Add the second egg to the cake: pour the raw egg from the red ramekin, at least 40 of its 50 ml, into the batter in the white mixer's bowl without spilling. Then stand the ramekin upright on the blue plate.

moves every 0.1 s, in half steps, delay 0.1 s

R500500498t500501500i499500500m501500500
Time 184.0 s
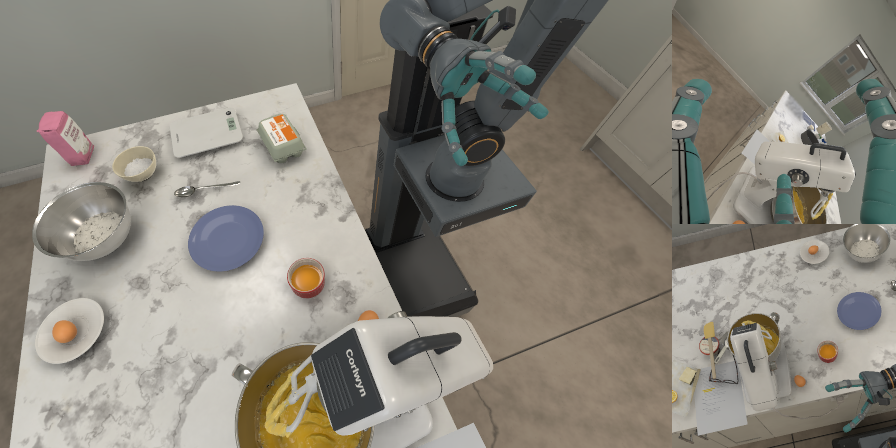C559 R559588345547509412417471453142t500418647i571541647m429541647e604561410

R494502496502502498500t500512500i490494500m510494500
R484506494506506494500
R464516490516514486500i493496500m507496500
R442530486524522476500t500505501i492495502m508495502
R422548485532532468500t500499500i498499500m502499500
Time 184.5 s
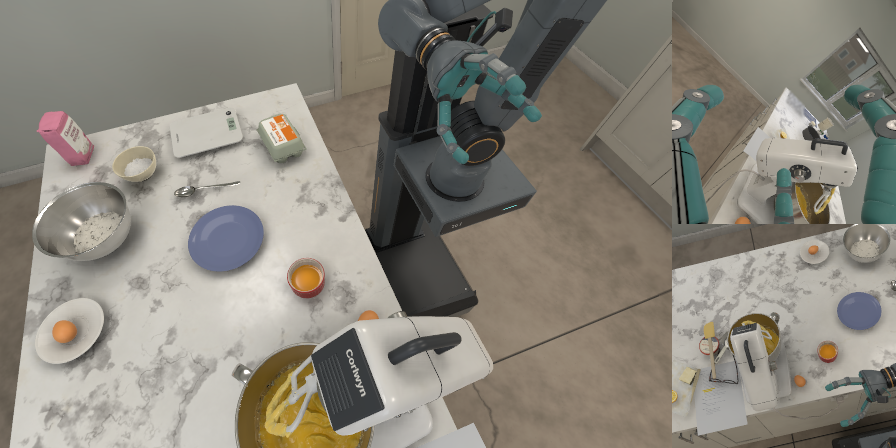C559 R556590344544511411414476454125t500430647i561535647m439535647e603560410

R410564487536538462500
R404578495536542458500t500500499
R402588501534542456500t500509501i488493501m512493501
R400598507532544456500t500502500i499500500m501500500
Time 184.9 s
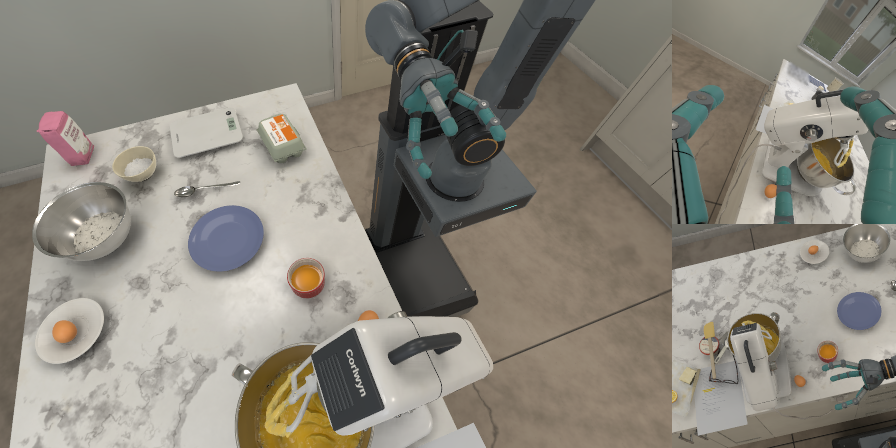C559 R541600342529521407404504471121t500430647i559534647m441534647e595559408

R400604509528546454500i502501499m498501499
R402610513526548454500
R406614515524548454500
R408616517520550454500
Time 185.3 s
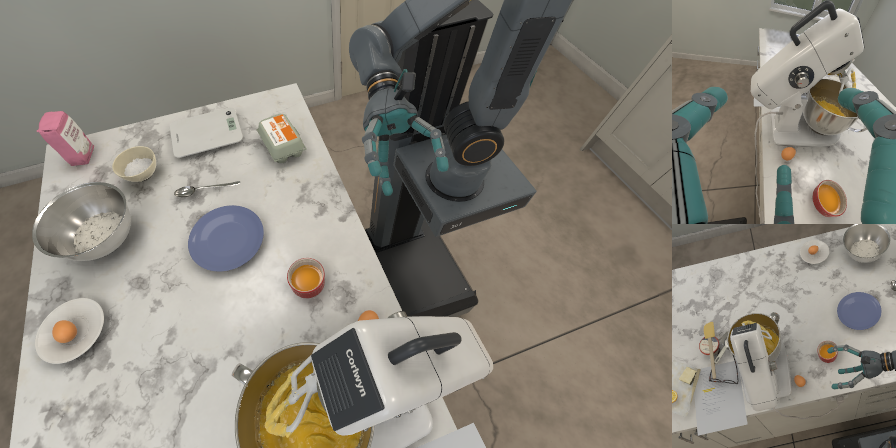C559 R522619344511532406406534500118t500432647i557533647m443533647e582558407

R412618517518550452500m499501500
R416618515514550452500
R420618513512550452500
R426616509508550452500
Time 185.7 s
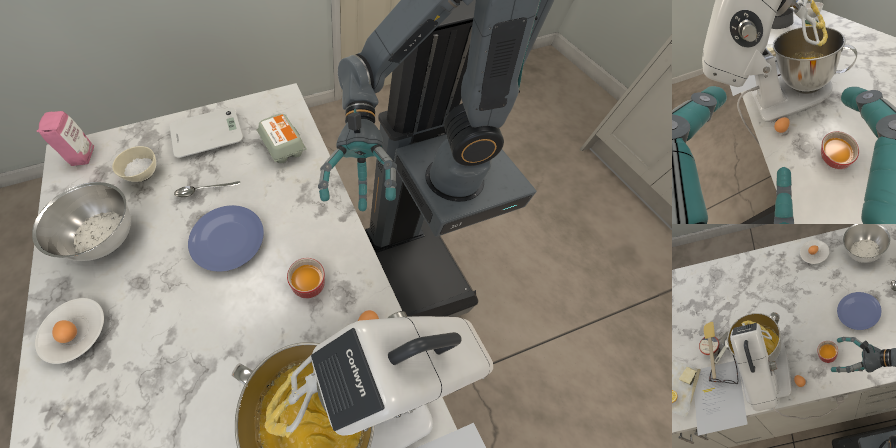C559 R506640347495541409425558531120t500432647i559534647m441534647e565559406

R432612506504550452500
R440606502500550450500
R446600496498550450500
R454592490496548450500
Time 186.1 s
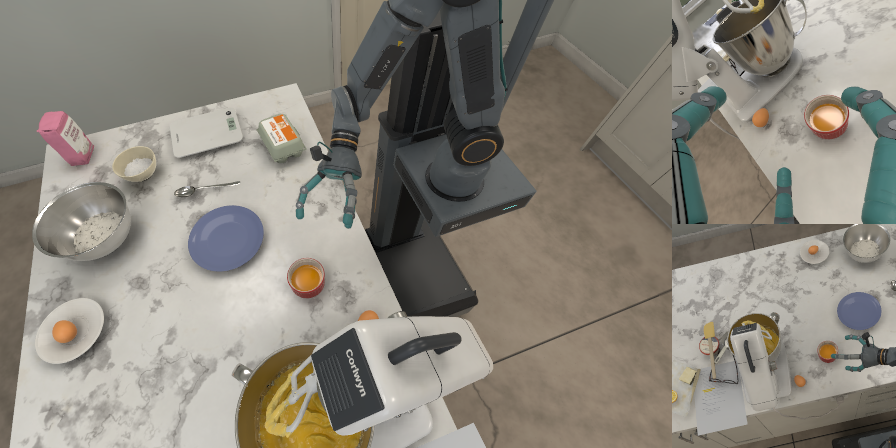C559 R492660348481547414458576550121t500432647i559534647m441535647e546564405

R460584484492546452500
R470568482490540456500
R480552480490534460500
R488536482492524470500
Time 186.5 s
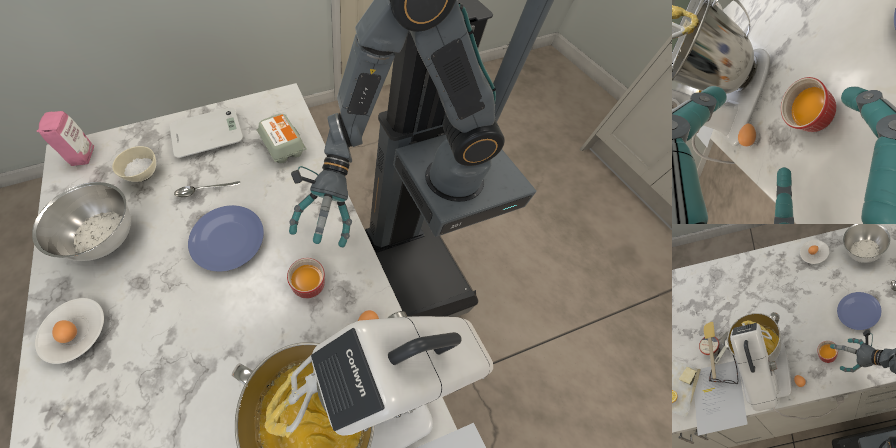C559 R484676346473550418498585552121t500432647i559534647m441535647e530571401

R494522486494516480500
R498510492498508490500
R500504496
R502500498500502498500
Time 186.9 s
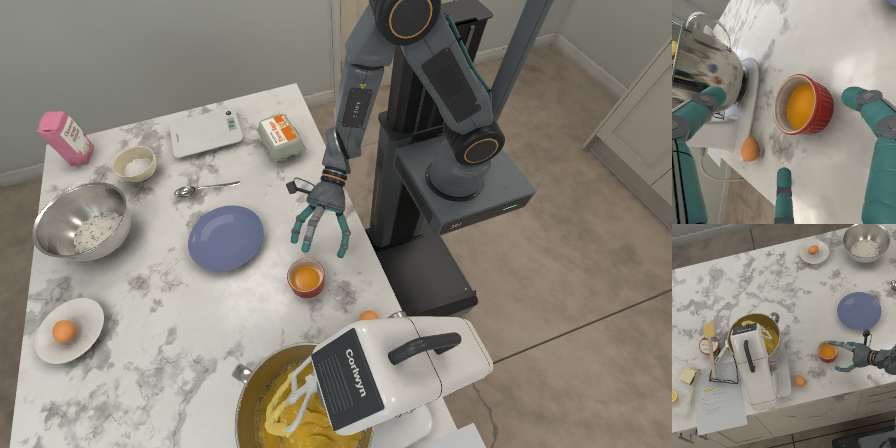C559 R482681344471551419517586548121t500432647i559534647m441535647e526574398

hold
R502498500500500500500
hold
hold
R498502494
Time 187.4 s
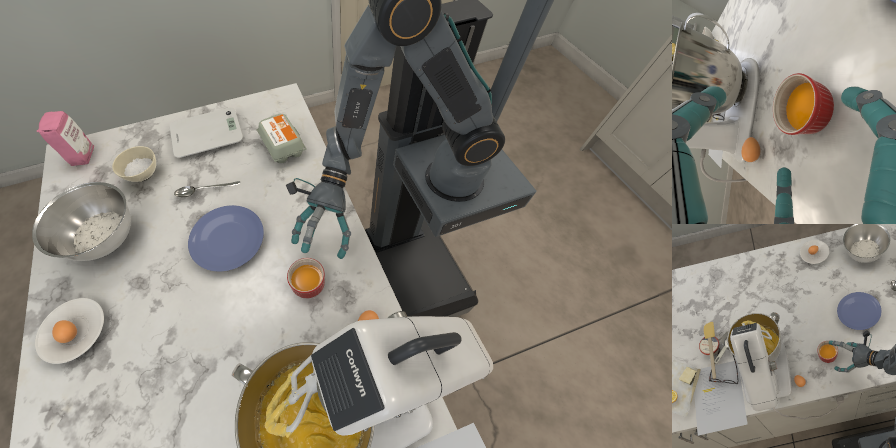C559 R482681344470551419518586548121t500432647i559534647m441535647e526574398

R496508488
R490518474
R484528462
R482534452
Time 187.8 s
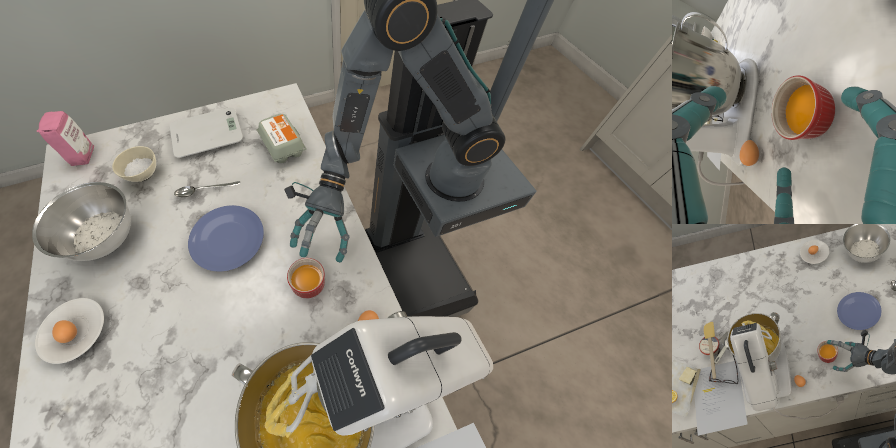C559 R481683341470551419517586548121t500432647i559534647m441535647e524576397

R480536450t500501500i499499500m501499500
R482534452t500503500i497498501m503498501
R484528460t500507500i492495501m508495501
R490520470t500502500i497499500m502499500
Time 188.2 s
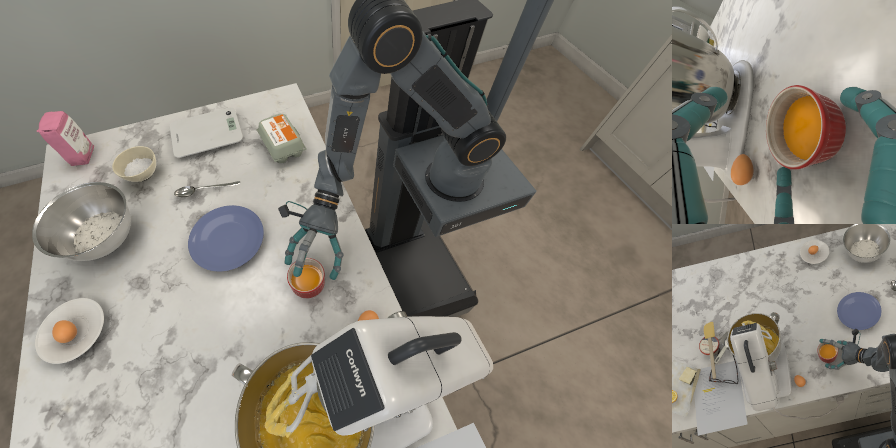C559 R477690333471551419518586548117t500433647i557533647m442534647e518581390

R494512478t500505501i492496501m507496501
R498506488t500499500i499499500m501499500
R500502494t500505500i492496500m508496500
Rt500498499i504502499m497502499
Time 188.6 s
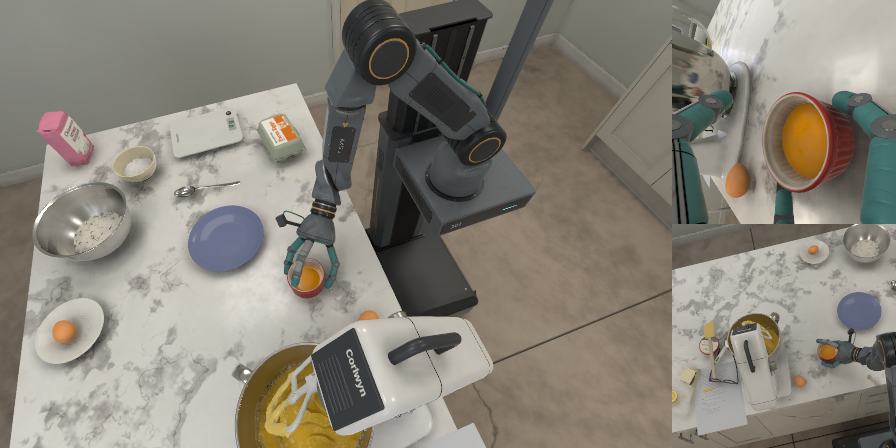C559 R476692329471551419518586548106t500437647i551530648m448530648e516584386

Rt500500499i501501499m498501499
Rt500510499
Rt500513500i501500500
Rt500512500
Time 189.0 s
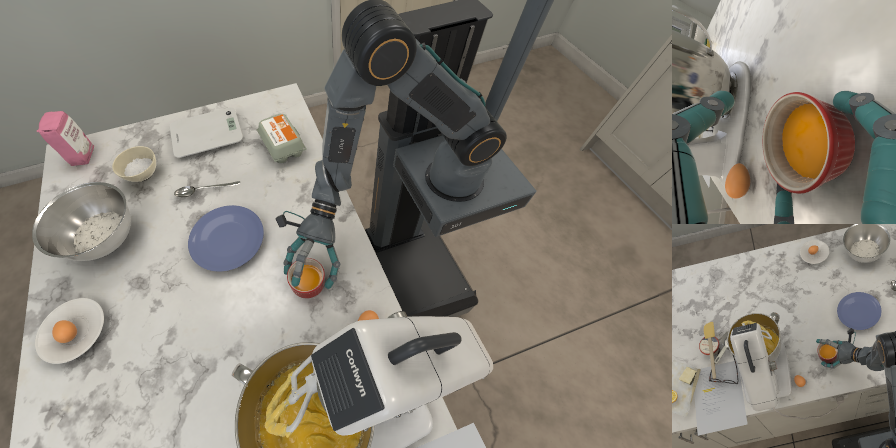C559 R476692329471551419518586548103t500443646i552530647m446531647e516584386

Rt500498500i495497500m505497500
Rt500498500i495497500
Rt500502500i490495500m510494500
Rt500498500i498499500m503499500
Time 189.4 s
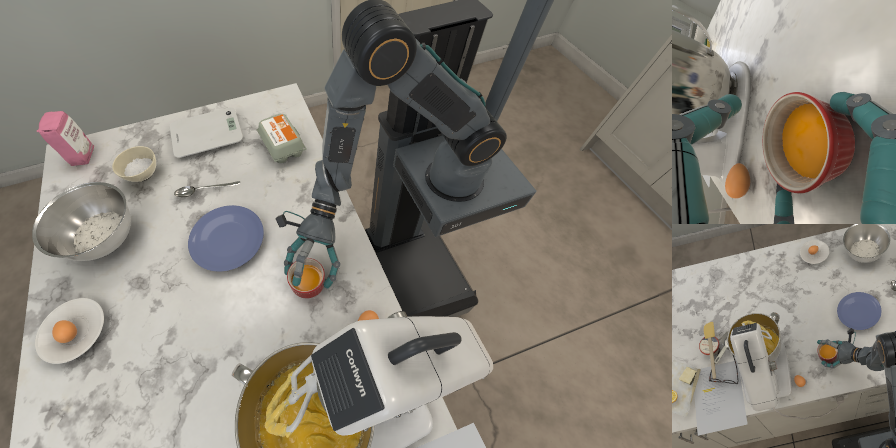C559 R476692329471551419518586548097t500446647i550528647m449529647e516584386

Rt500502500i492496500m508496500
Rt500505500i487493500m514493500
Rt500508499i485492499m515492499
Rt500506500
Rm514494499
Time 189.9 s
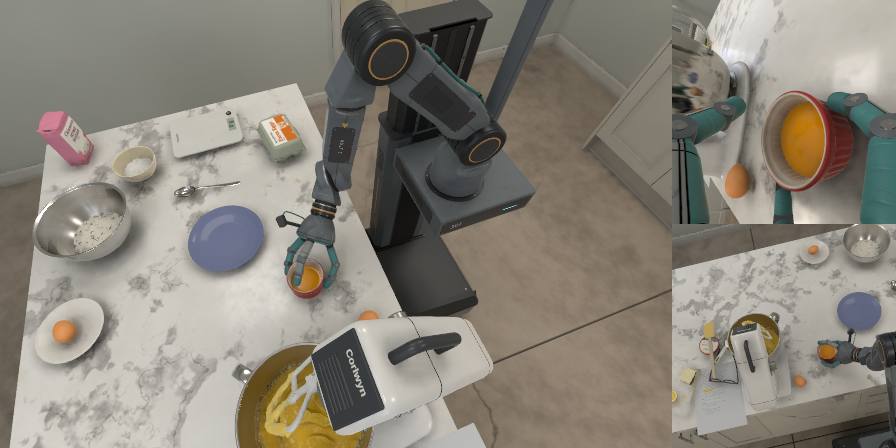C559 R476692329471551419518586548090t500452646i548525647m451527647e515585386

hold
hold
Ri486496499
Rt500499500i487496499m513496500
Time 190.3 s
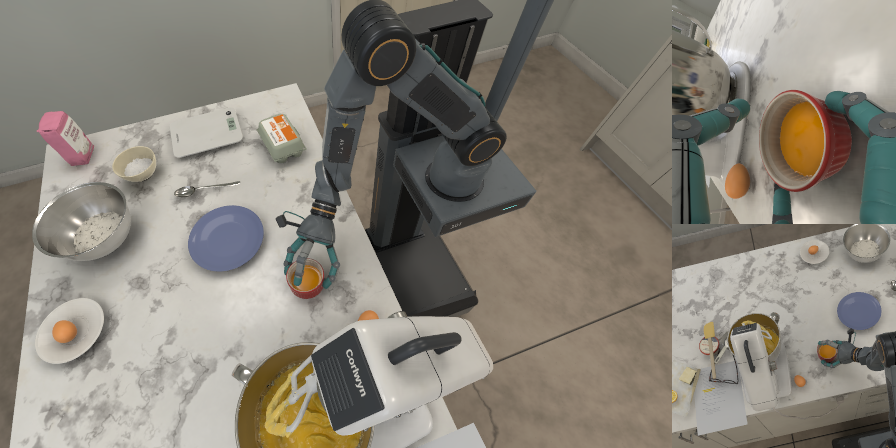C559 R476692329470551419518586548087t500455647i548524647m451525647e515585386

Ri488497500
Rt500498500m512497500
Rt500499500m513496500
Rt500501500i486496499m514496500
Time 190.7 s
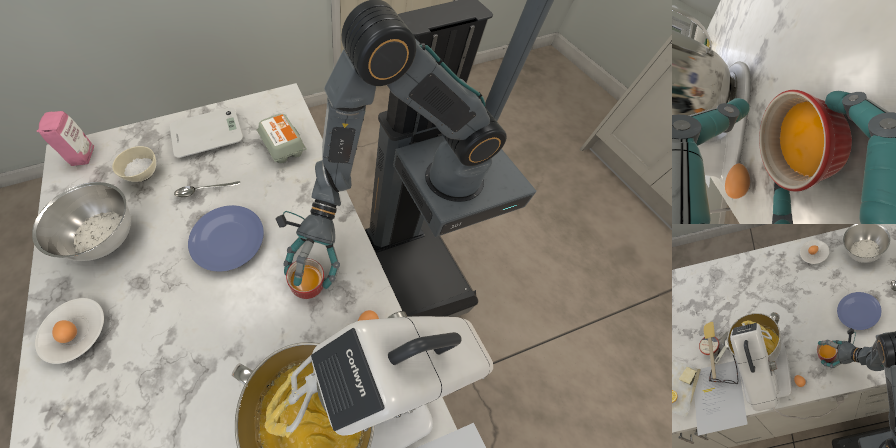C559 R476692329470551419518586548088t500454647i549524647m451525647e515585386

R502492500t500501500
R502484500
R500468498m514495499
R498450496
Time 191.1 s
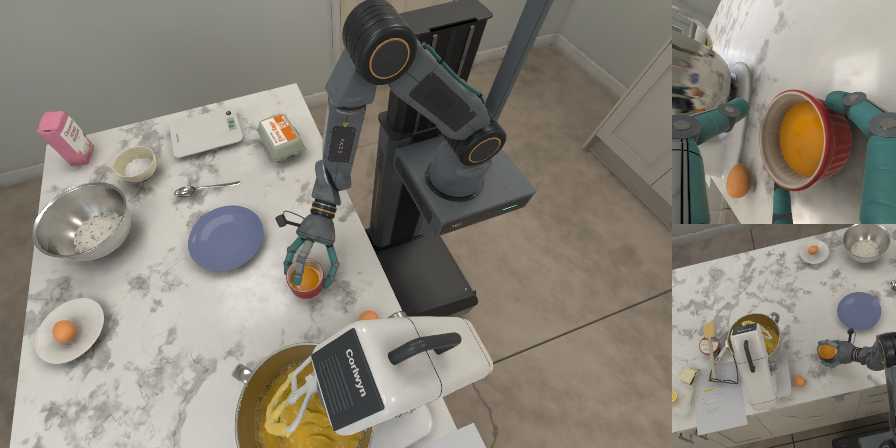C559 R476691329470551419517586548087t500454647i548524647m451525647e516584386

R494428490
R488410484500498500500i486496499m514496499
R480396472500494500500
R470392462500490500500
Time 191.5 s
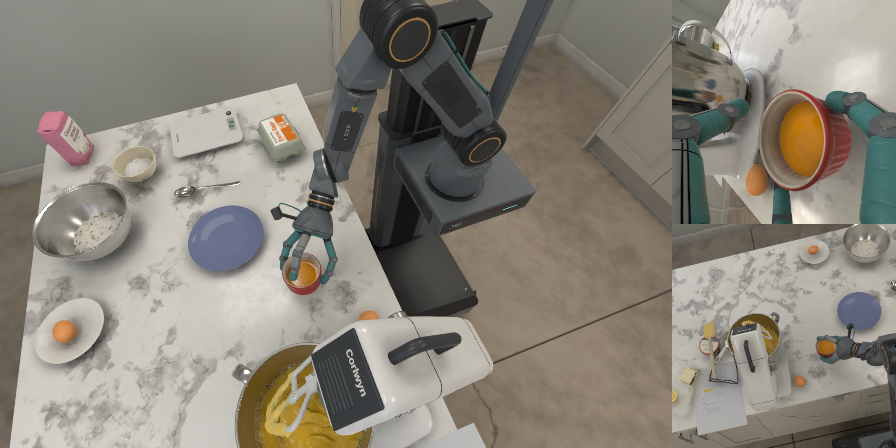C559 R475680327471551419517586548087t500454647i548524647m451524647e525577388

R462392450500484500500
R456398440500478500500
R452406430500472500500
R447414422500470500500
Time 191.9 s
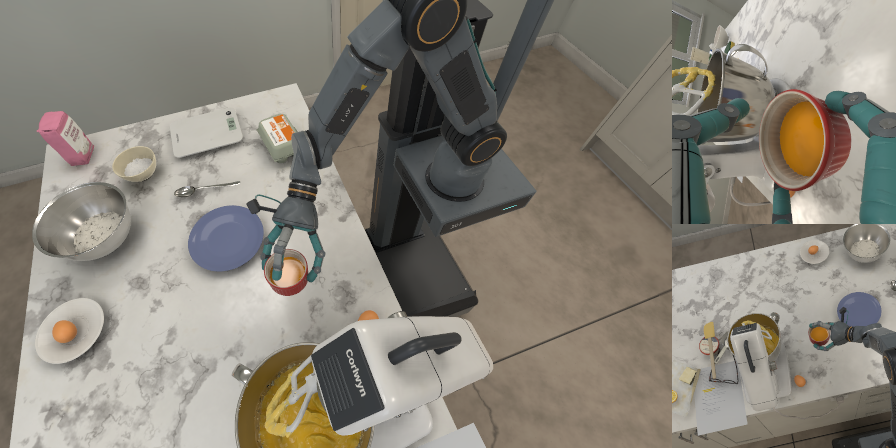C559 R468662319478551417513586549087t500454647i548524647m451524647e532572389

R447424414500466498500
R451430408500464500500
R457440404500464500500
R467448402500466500500
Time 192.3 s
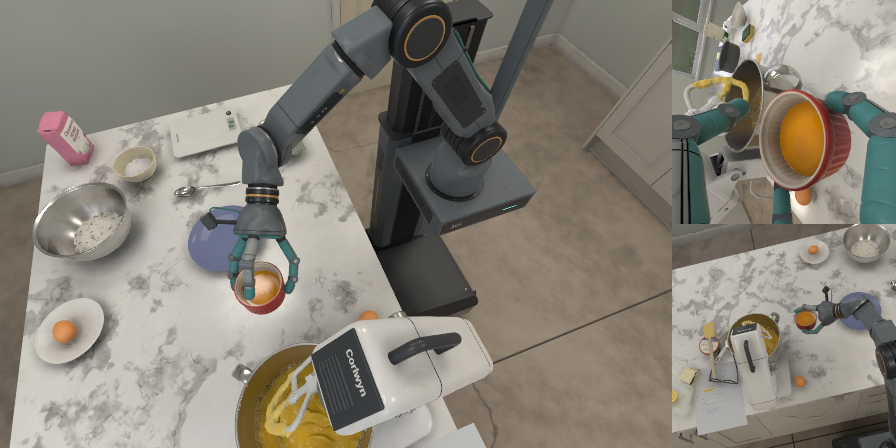C559 R460648304496552414503586551087t500454647i548524647m451524647e526577384

R483460408498472500500
R501472420498478502500
R512482442498486502500
R518490462
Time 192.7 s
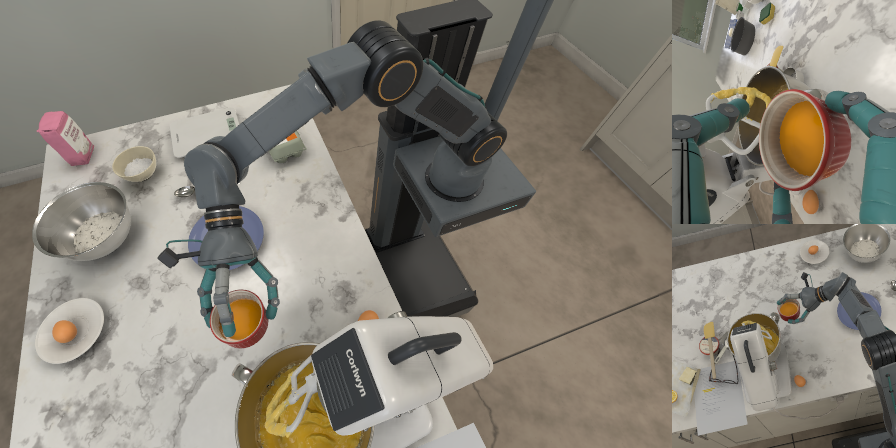C559 R456641288513552415494585552087t500454647i548524647m451524647e516588375

R512494480
hold
R504496498
hold
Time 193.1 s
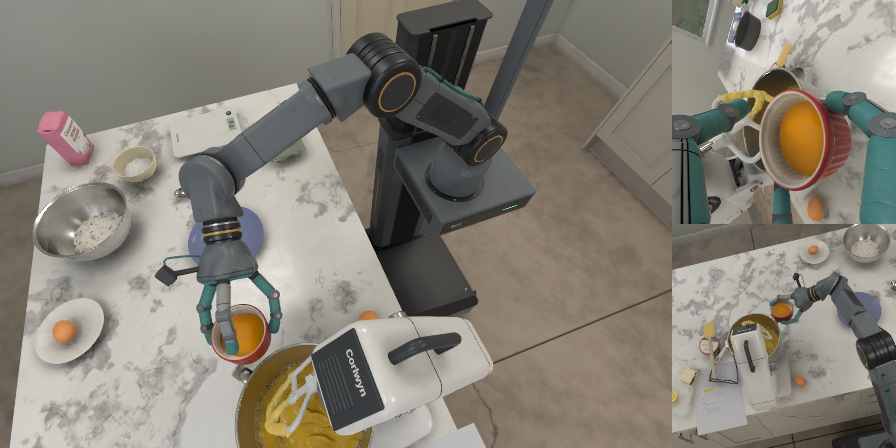C559 R458640282515552416492586551087t500454647i548524647m451524647e516589372

hold
R504496494500494504500
R504496486502488512500
R508496472504478522500
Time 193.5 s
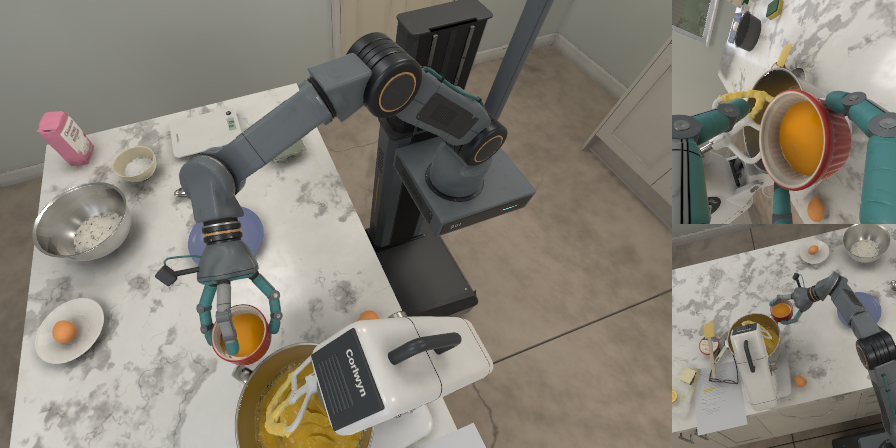C559 R458640282515552416491586551087t500454647i548524647m451524647e516590372

R510496460506470532500
R512494454506462542500
R514494452504458548500
R514492458500458550500
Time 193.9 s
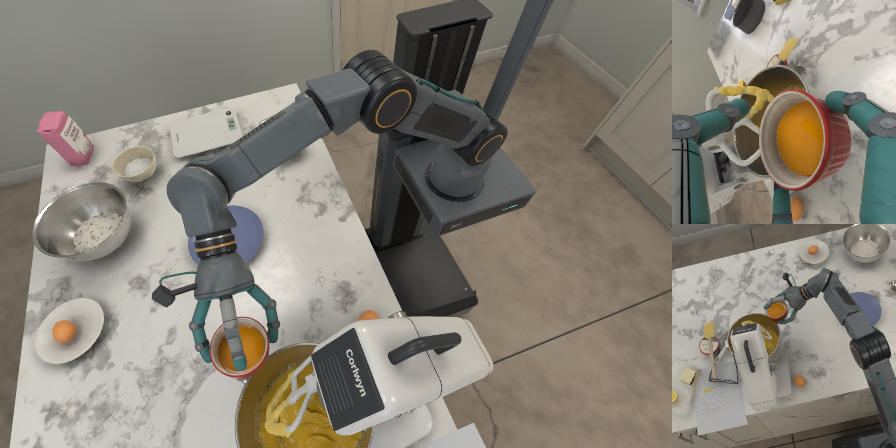C559 R459640276520557420468580550087t500454647i548524647m451524647e514595367

R514490464496458552500
R512488474492458552500
R512486480488458552500
R512488486486460552500
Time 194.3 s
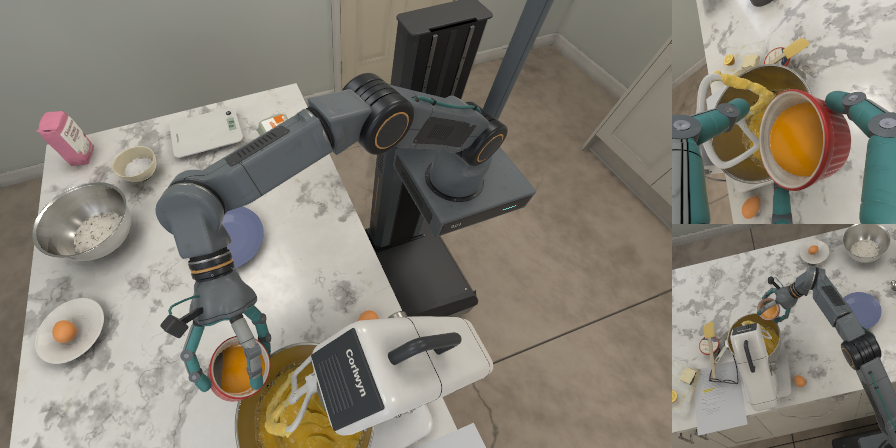C559 R461639269521563425433565536087t500454647i548524647m451524647e513600361

R512488488482462552500
R514486490478462550500
R514486492476462550500
R514488496474462548500
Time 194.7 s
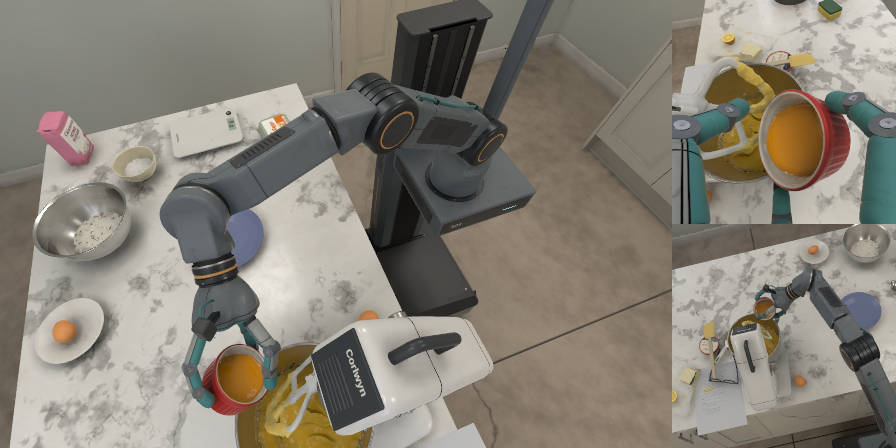C559 R463637267519562424410542511087t500454647i548524647m450524647e515598360

R514490498472462548500
R514492502468462546500i487497499m514497499
R514492502464462544500
R512496504462462542500t500499500i488497500m513498500
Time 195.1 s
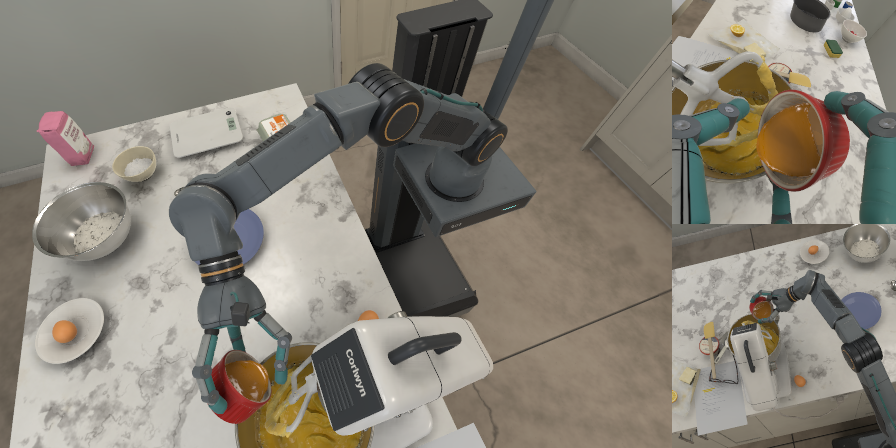C559 R465635266521554418402513483087t500454647i548523647m450523647e517595362

R510498506460462540500
R510500510458464538500i489498500
R510500512458470536500i488498499m515497499
R510500514458480532500t500501500i488497499
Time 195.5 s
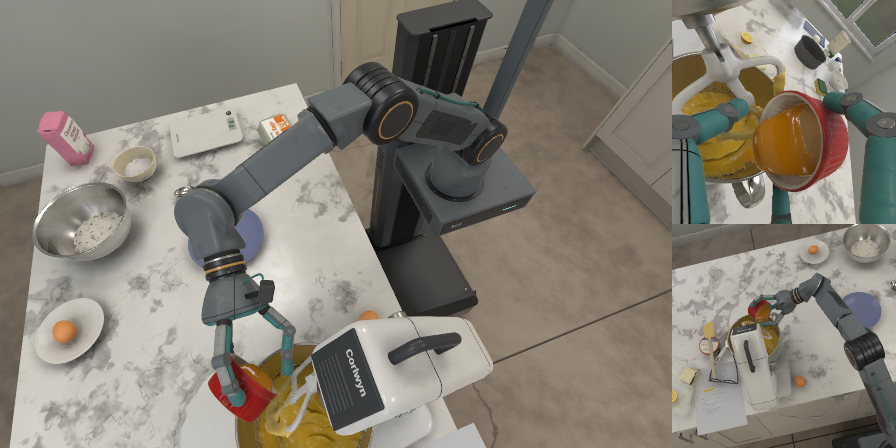C559 R467635266529540413409482462087t500454647i547523647m449524647e514596364

R510502514460490528500
R510502514466496524500
R510500510474500520500i488498499
R508500508482500514500t500499500i489499499m514499500
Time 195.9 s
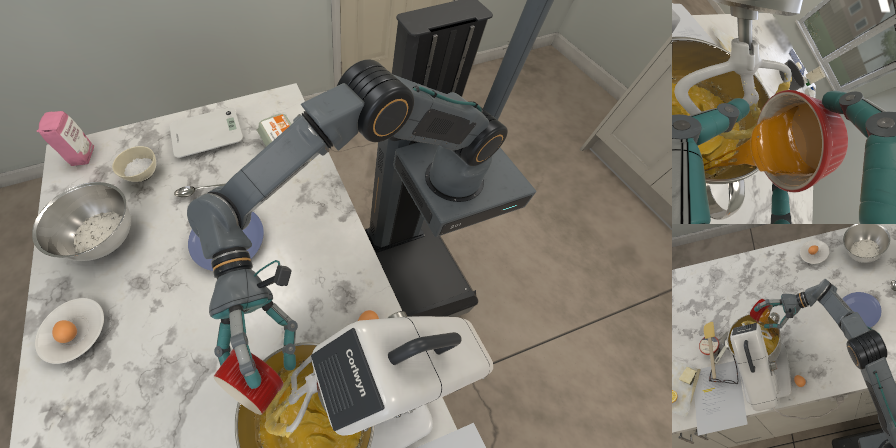C559 R469635268531523408418457462086t500454647i547522647m449523647e513596366

R506498504488500508500t500498500i490500500m513499500
Rt500497500i491501500m512500500
R504498502t500498500m512500500
R504498502498500502500t500501500i489499499m514498500
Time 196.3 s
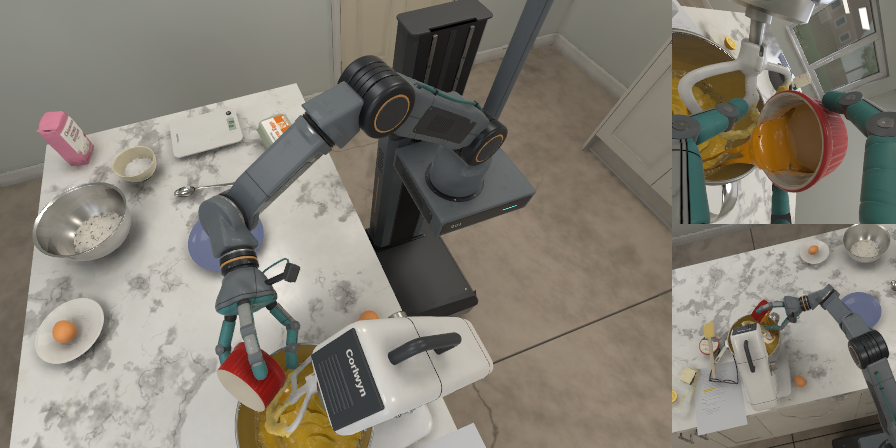C559 R469635269529517406421448466087t500453647i547522647m449523647e514595366

R502498502t500502500i488498499m515498500
hold
Ri488498499m516498499
Rt500501500
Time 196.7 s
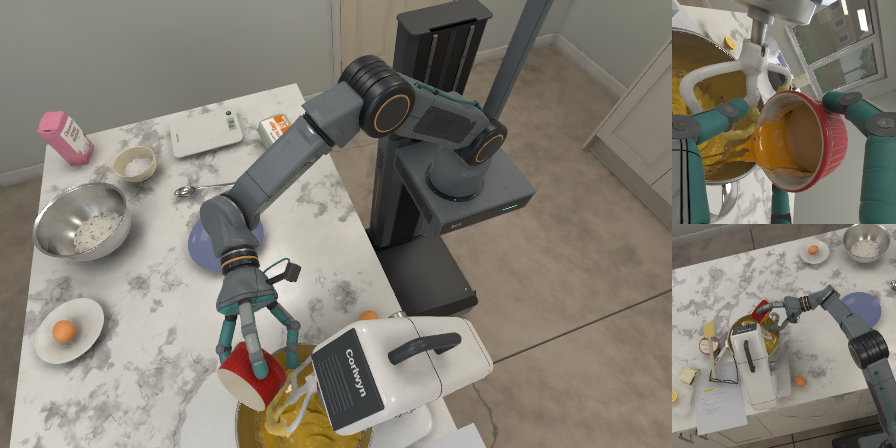C559 R469635269529516406422448467086t500454647i547522647m449523647e514595366

Rm515498499
hold
Rt500499500i490500500m513499500
Rt500498500i491500500m512500500
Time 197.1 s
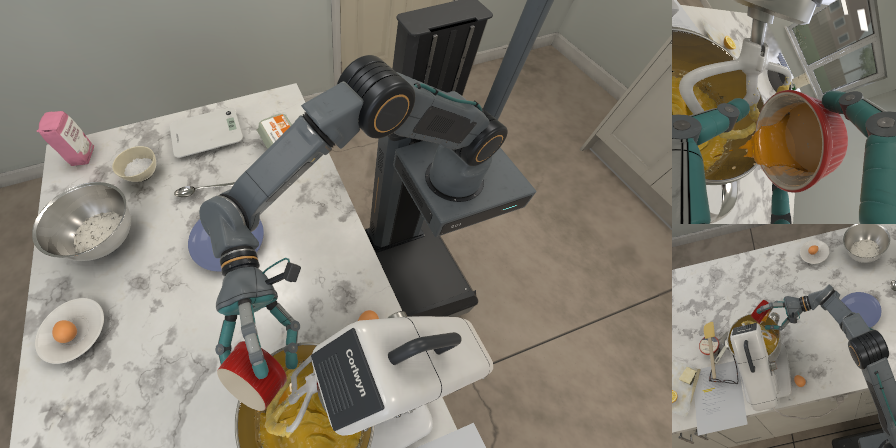C559 R469635269529517406422448467086t500454647i547521647m449523647e514595366

Rt500497500i492501500m511500500
Rt500498500i491500500m512500500
Rt500501500i488499499m514498500
Rt500503500i487498499m515498500
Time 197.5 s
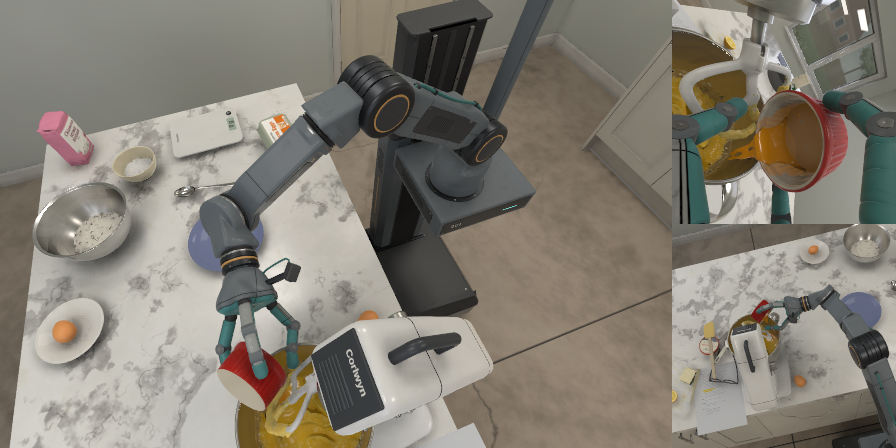C559 R469635269529517406422448467088t500452647i547522647m449523647e514595366

hold
Rm515498499
Rt500500499i488499499
Rt500499500i490500500m514499500
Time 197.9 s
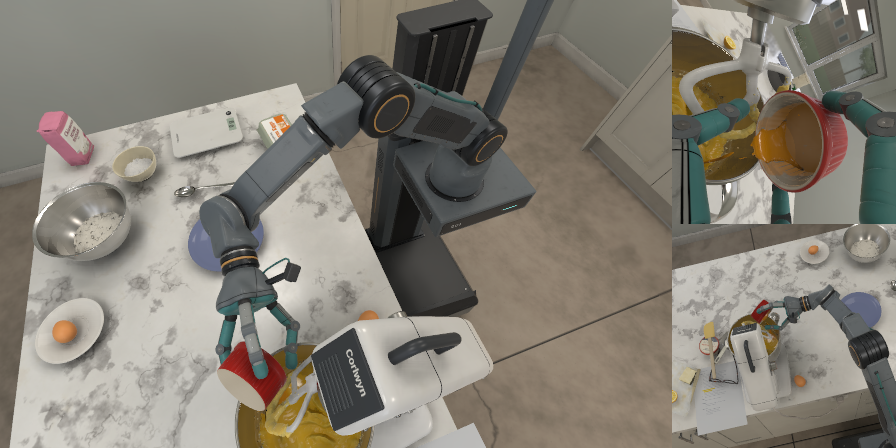C559 R469635269529517406422448467086t500455647i547521647m449523647e514595366

Rt500497500i496502500m508500500
Ri495502500m509500500
Ri494502499m511499499
Rt500499500i492502499m512499499
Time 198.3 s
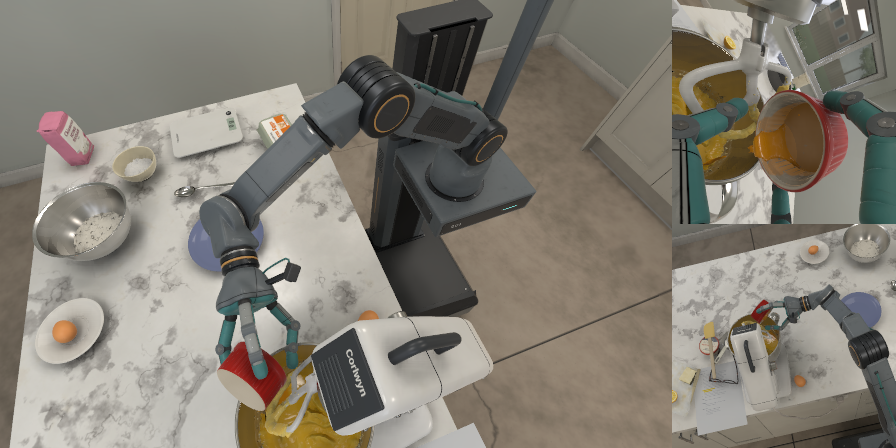C559 R469635269529517406422448467088t500452646i548523647m449523647e514595366

Ri491502499m513499499
Ri489502499m514500499
Ri488501499m515500499
Ri487500499m516500499
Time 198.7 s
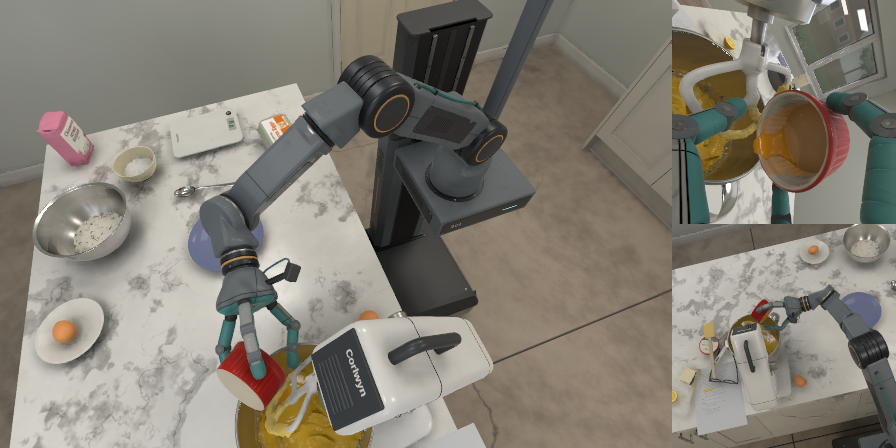C559 R469635269529517406422448467089t500452646i548525646m450522646e514595366

Ri486499499m518500499
Ri485499499m519500499
Ri484498499m520500499
Ri482498499m521500498
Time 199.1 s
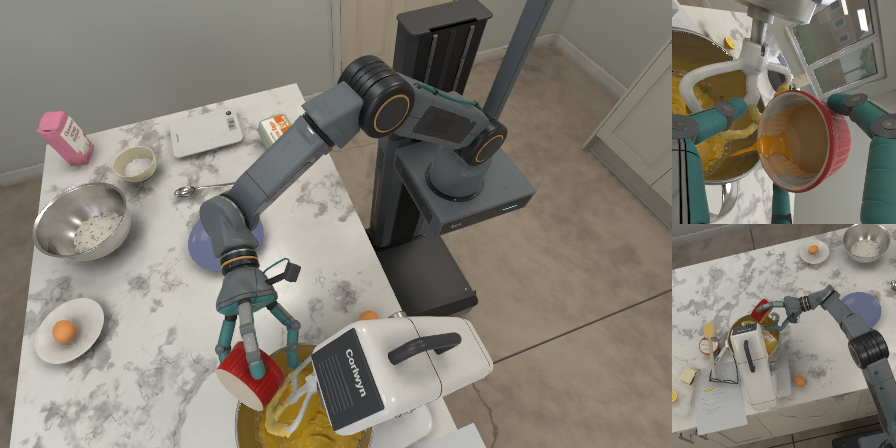C559 R469635269529517406422448467089t500452646i548526646m451523646e514595366

Ri481497499m523500498
Ri480497499m524500498
Ri479497498m525500497
Ri478496498m526499497
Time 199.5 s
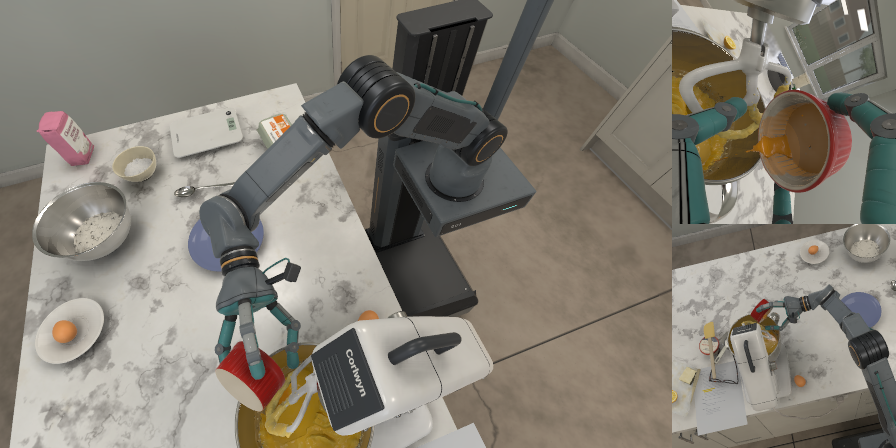C559 R469635269529517406422448467089t500452646i548526646m452525646e514595366

Ri476496498m527499497
Ri475495498m528498497
Ri474495497m529498496
Ri473494497m530497496
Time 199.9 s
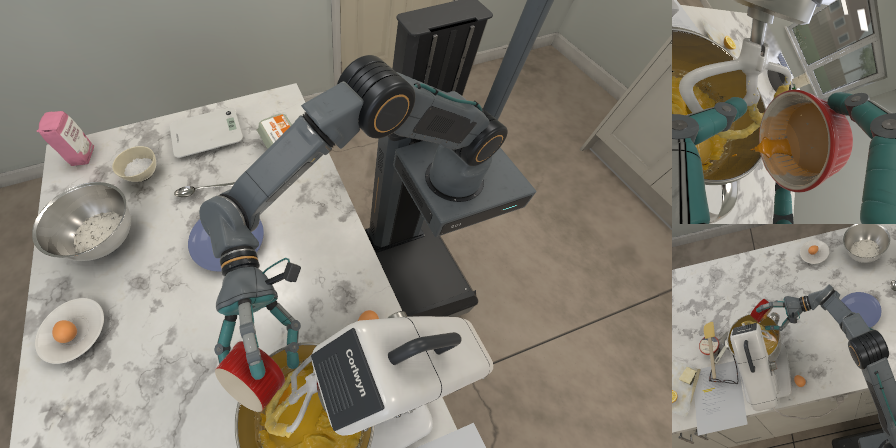C559 R469635269529517406422448467089t500452646i548526646m452526646e514595366

Ri472494496m531497495
Ri471494496m532496495
Ri470494496m533496495
Ri468494495m534496494
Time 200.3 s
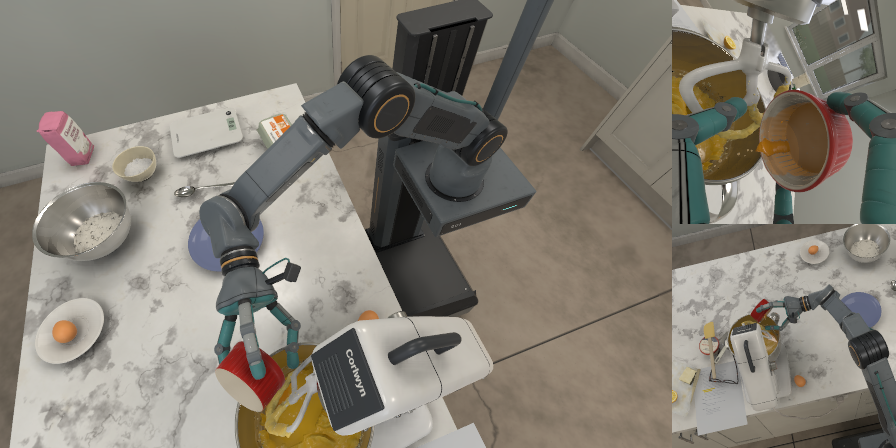C559 R469635269529517406422448467089t500452646i548526647m452526646e514595366

Ri467494495m535495494
hold
Ri466494494m537494493
Ri465494494m538494493
